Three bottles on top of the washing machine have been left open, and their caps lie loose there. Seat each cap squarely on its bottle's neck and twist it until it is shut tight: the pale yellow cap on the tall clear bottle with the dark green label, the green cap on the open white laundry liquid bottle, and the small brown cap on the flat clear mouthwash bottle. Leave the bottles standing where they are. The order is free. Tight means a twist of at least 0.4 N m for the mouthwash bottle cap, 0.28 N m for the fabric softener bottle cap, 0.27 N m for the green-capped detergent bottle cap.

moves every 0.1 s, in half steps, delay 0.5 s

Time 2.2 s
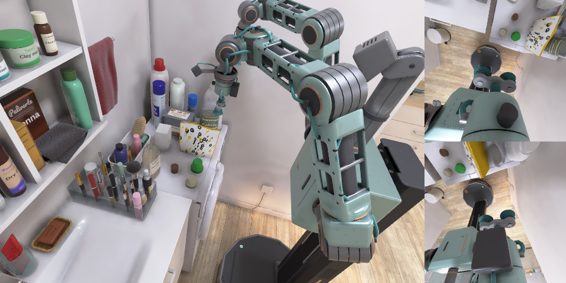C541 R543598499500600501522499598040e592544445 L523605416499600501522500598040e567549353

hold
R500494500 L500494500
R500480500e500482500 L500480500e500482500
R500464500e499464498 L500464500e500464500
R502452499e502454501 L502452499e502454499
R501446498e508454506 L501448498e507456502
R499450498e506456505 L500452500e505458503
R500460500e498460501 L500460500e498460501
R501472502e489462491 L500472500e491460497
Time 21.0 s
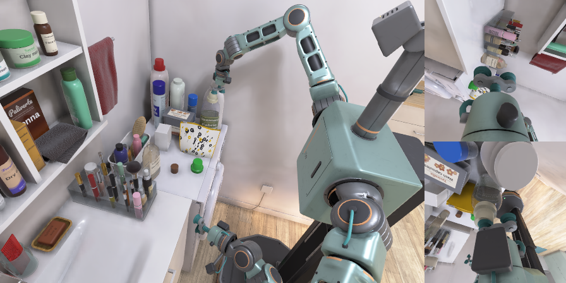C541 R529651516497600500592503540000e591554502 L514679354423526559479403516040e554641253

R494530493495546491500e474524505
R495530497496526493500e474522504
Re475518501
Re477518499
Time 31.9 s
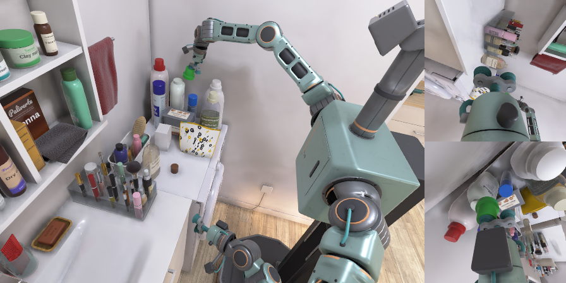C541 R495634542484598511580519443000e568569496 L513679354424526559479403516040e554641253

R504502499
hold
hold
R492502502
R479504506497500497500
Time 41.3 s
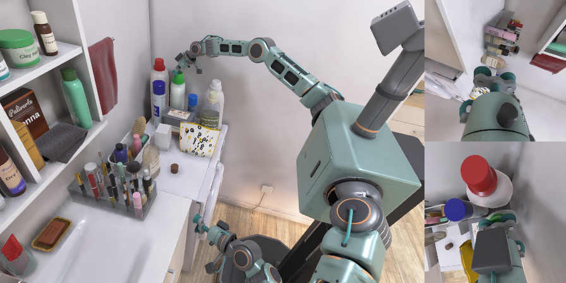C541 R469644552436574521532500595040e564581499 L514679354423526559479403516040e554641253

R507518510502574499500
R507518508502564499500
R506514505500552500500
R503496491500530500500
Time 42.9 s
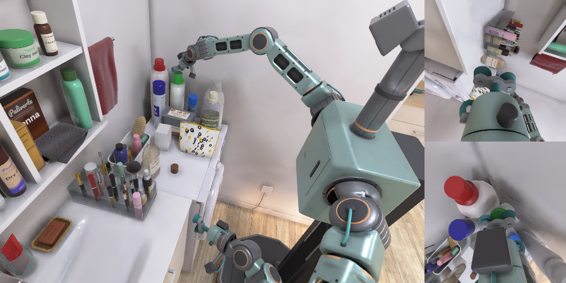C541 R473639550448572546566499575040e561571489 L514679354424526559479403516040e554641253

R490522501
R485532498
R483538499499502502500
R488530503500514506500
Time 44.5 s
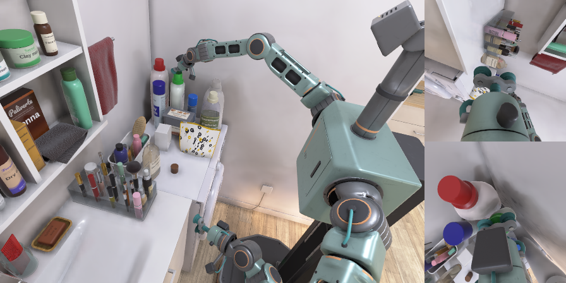C541 R471644554453571553575501566040e558579490 L514679354423526559479403516040e554641253

R503478480499510498500
R504472480500488500500
R506478484502466499500
R503486489500440500500
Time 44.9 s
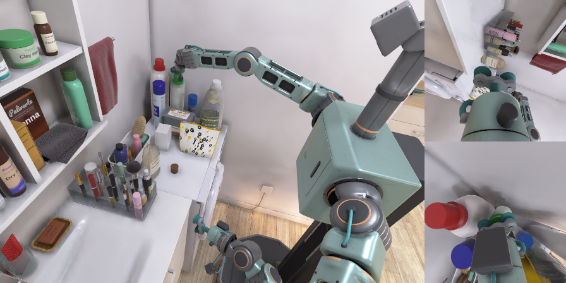C541 R472644555478571567595501531040e549591482 L514679354423526559479403516040e554641253

R501496496498422501500e582412574
R500500500499414502500
R500500500498412501500
R498500499494410493500
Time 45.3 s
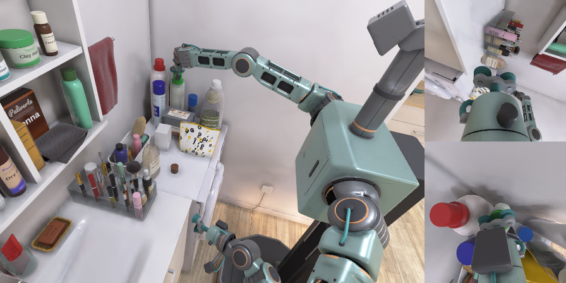C541 R473641552479572566595500530040e548590479 L513680354424526559479404516040e554641253

R496500499491412484500
R496500501492420479500
R499500502494434481500
R501502504497460488500
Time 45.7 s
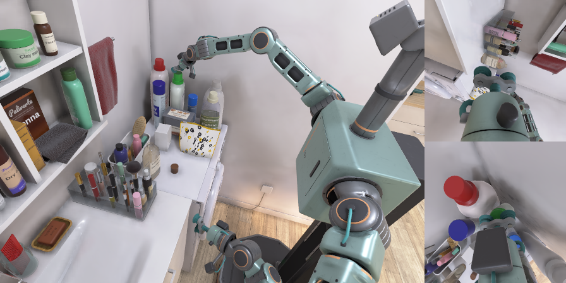C541 R473640551447571546566499575040e562572491 L513679354424526559479403516040e554641253

hold
hold
hold
hold
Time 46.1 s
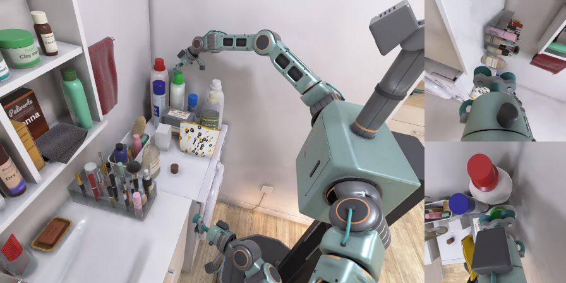C541 R472639550441580505508500600040e568581503 L513679354424526559479403516040e554641253

hold
hold
R498502501
hold
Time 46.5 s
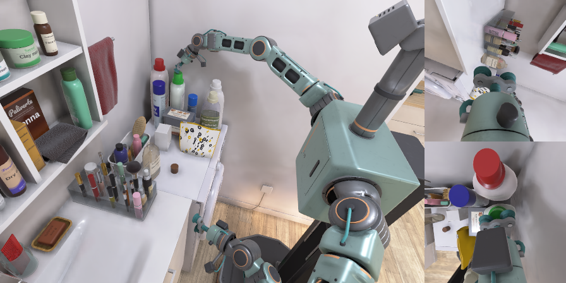C541 R472639550442582500501500600040e568585505 L513679354424526559479403516040e554641253

hold
hold
hold
R496508501502500499500
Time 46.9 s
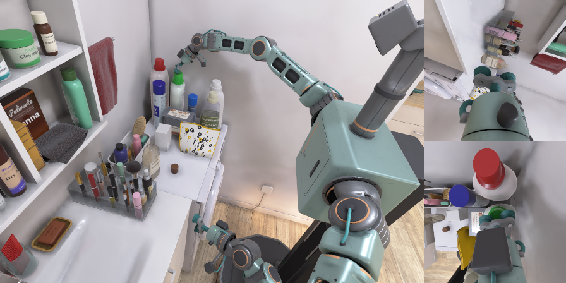C541 R472640551442582500501501600040e568585505 L513679354424526559479403516040e554641253

R490518501
R484532501
R482538501501502502500
R488530501500512506500
R497516503501528510500
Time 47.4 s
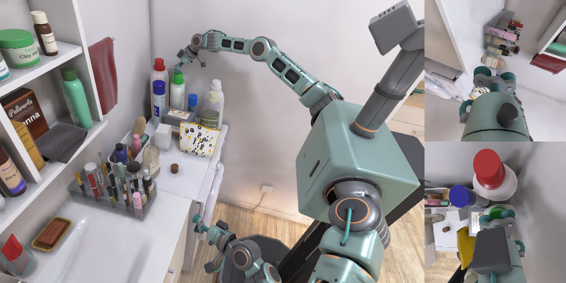C541 R472640551442582500501500600040e567585505 L513679354424526559479403516040e554641253

R502514506502548514500
R503514510505564517500
R503516512506572515500
R505516511505576509500
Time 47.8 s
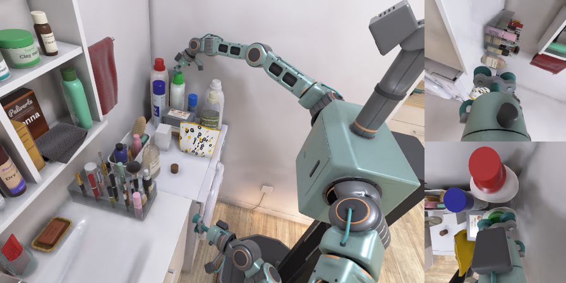C541 R469645551441581502502499600040e565592504 L513679354424526559479403516040e554641253

R503516510503576503500
R503516510502576499500
R505516511502576499500
R507516510502574499500
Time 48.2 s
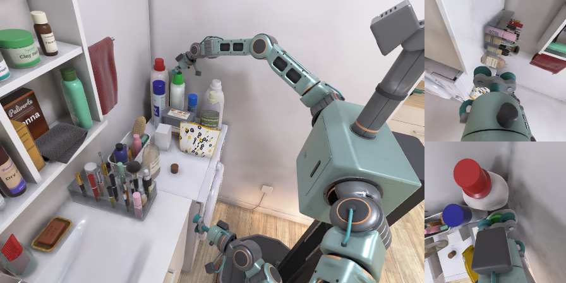C541 R469644553438574526538500593040e566582501 L514679354423526559479403516040e554641253

R507518510501564498500
R506514505501552498500
R503496489500530500500e474574468
R502478479500508500500e495486485
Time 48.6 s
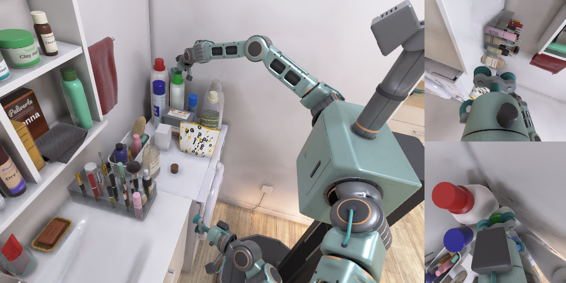C541 R471644555461571558583500555040e555583488 L514679354423526559479403516040e554641253

R507474481500484500500
R506476484500458500500
R502484487500428500500
R500494492498408501500
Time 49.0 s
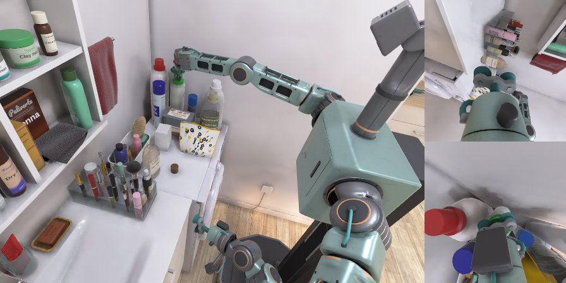C541 R473644555484572568597499524040e547600480 L514679354424526559479403516040e554641253

R499500496496398499500
R498502499493398496500
R498502499493406490500
R496500501493422483500
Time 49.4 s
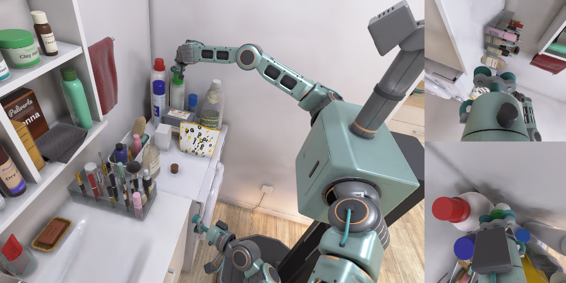C541 R473640551471572563591499542040e551586484 L513680354424526559479403516040e554641253

R492508502496452487500
R486520502
R482534503498496501500
R485540505499500502500
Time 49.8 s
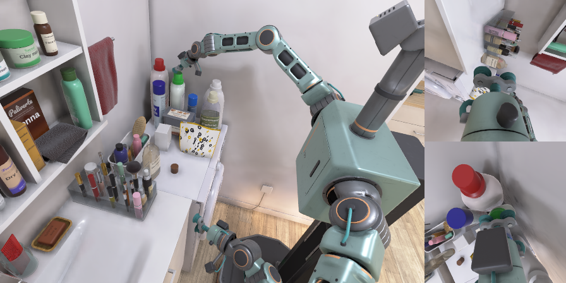C541 R473640551440574529542499591040e570574501 L514679354424526559479403516040e554641253

R491538505502508506500
R495534506502518508500
R498540507501526510500
R496542507500528508500
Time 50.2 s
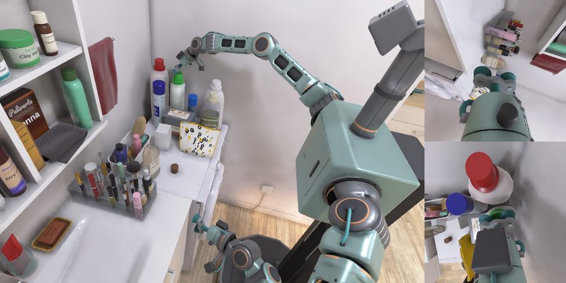C541 R470642551440579510515499599040e569582504 L513679354424526559479403516040e554641253

R495544506501518504500
hold
L492502507
R490544503499502498500 L492502507
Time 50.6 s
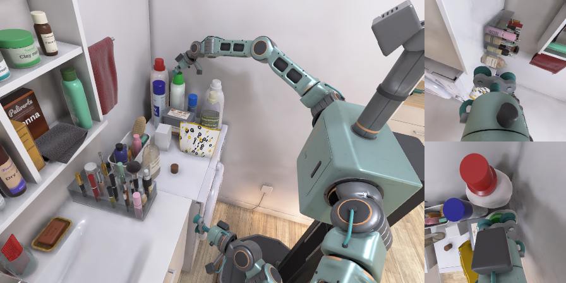C541 R469645552436575517525499597040e568585504 L514679354423526559480403516040e554641253

hold
R493544504499502498500
hold
R492550509
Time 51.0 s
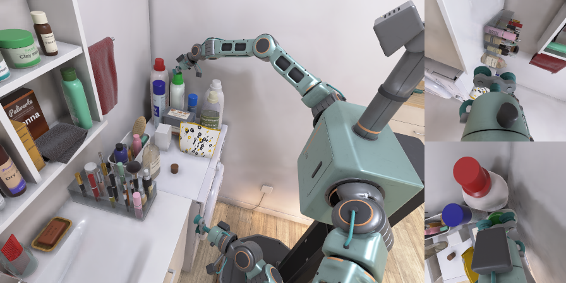C541 R470645552435573523532499595040e568583504 L514679353423526559480403515040e554641253

R493556511
R495556510
hold
R490556509
hold
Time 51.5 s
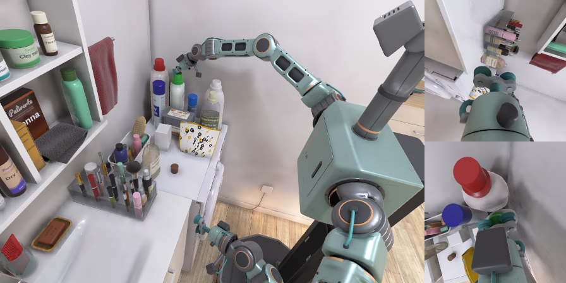C541 R470645552435573523533500595040e568583504 L514679353423526559480403515040e554641253

R490556509499504498500
R493560511499514498500
R494562514499528496500
R496562516499536496500
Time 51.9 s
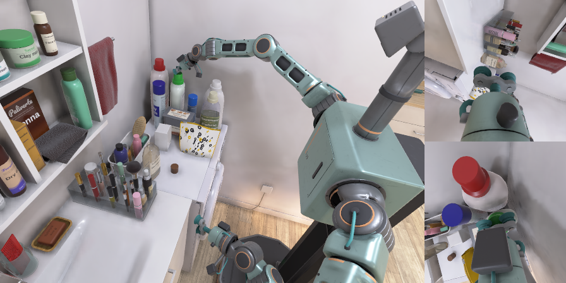C541 R470645552435572523533500594040e568584505 L515679353423525559480403515040e554641253

R496562516499538496500
R496562516499536496500
R496562516499534496500
R496562516499524496500
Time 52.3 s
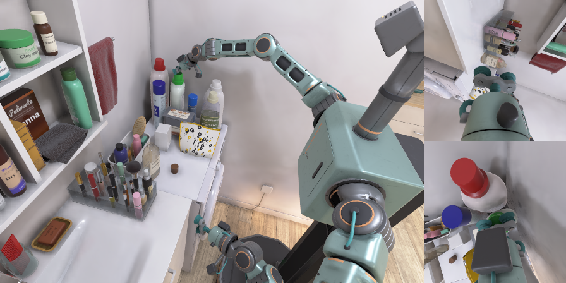C541 R470645552436572527539500592040e568583504 L515679353423525559480403515040e554641253

R494562514
hold
hold
R494562514499512496500
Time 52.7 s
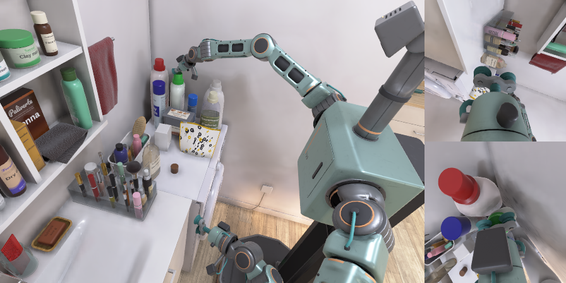C541 R471645553445572542560500580040e564582500 L515679353423525559480403515040e554641253

R496562516499524496500
R497562518499530498500
R497562518499532498500
R497562518499532496500
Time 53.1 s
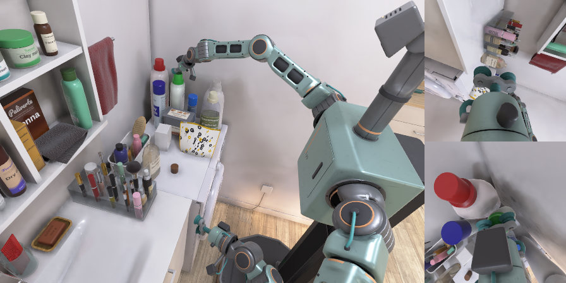C541 R471645553448572545566500575040e562583498 L515679353423525559480403515040e554641253

R497562520499530496500
R497562518498522499500
R494562516498510499500
hold
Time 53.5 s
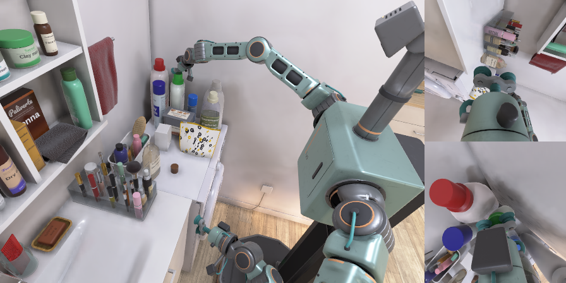C541 R472645554457572554578500563040e558585494 L515679353423525559480403515040e554641253

hold
R497564518499518496500
R500564521499534496500
R502566522499542496500
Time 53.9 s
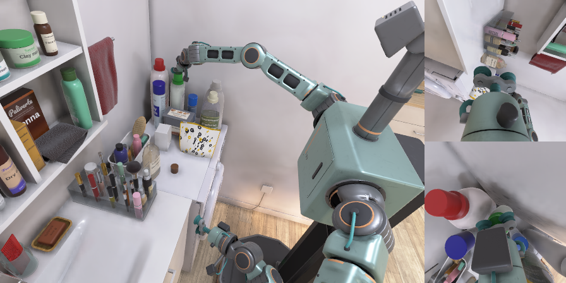C541 R472645554464572559585500552040e555588490 L514679353423525559480403515040e554641253

R502564520499538498500
R498564515498524499500e481604477
R498562513498512499500e493566490 L493502512
hold
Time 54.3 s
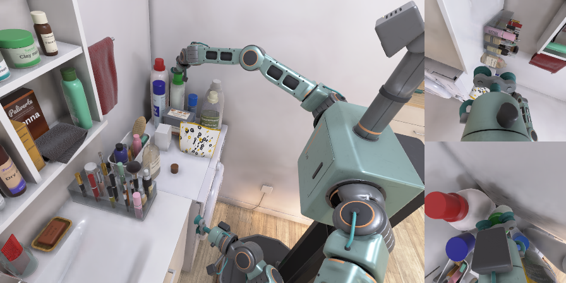C541 R472645554468572561589500546040e553590489 L515679353423525559480403515040e554641253

hold
hold
hold
R497536509497502497500e501492502
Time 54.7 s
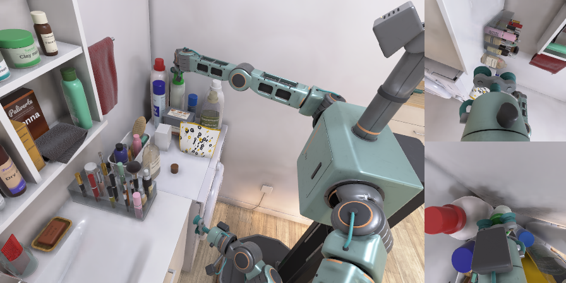C541 R473645555481573566596500528040e546607481 L514679353423526559479403515040e554642253

R498514507496500495500e502468501 L493502511
R499504502e501468498
R503496495
R507484488
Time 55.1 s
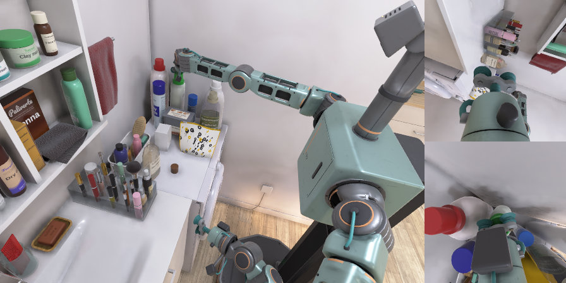C541 R473645555481572566596500527040e546609481 L514679353423525559480403515040e554641253

R508476479500502500500
R508472462495498497500
R509470439488496493500
R517472401480492487500
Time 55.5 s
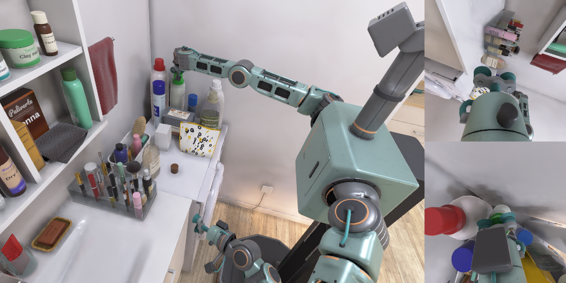C541 R473645555483574565596498528040e547603480 L513679354424526559479404516040e554642253

R521482373477490484500
R522492364475490485500
R522502364474490483500
R522512364472488483500
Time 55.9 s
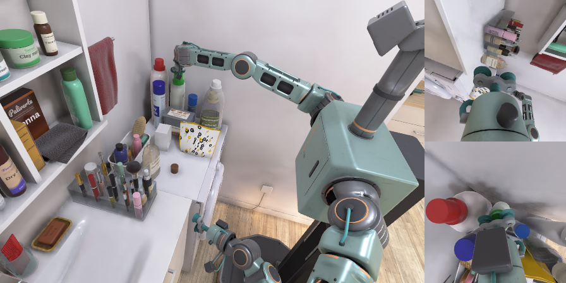C541 R474640549483576563596497529040e548594480 L513679355424526559479404516040e554642253

R522524362473488485500
R523538366475490486500
R522554370475488486500
R518568378476488488500
